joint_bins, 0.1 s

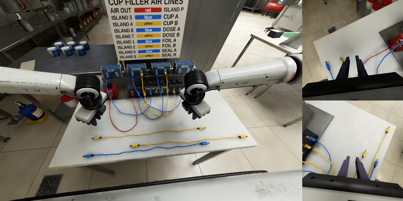R joints 99 43 -113 120 -103 89 -31, 405 -247 923, 12 -32 -94, -95 -33 -1, 24. L joints 105 38 -121 117 -99 83 -30, 417 241 923, 11 33 -94, 95 -32 0, 24. Torso joints 404. Base. Head -5 50. Camera 147 -8 1369, 64 -6 -77, -9 -100 0

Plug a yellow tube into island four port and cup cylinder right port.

126 135 126 132 126 129 139 48 125 128 128 131 131 130 145 48 128 128 128 128 128 128
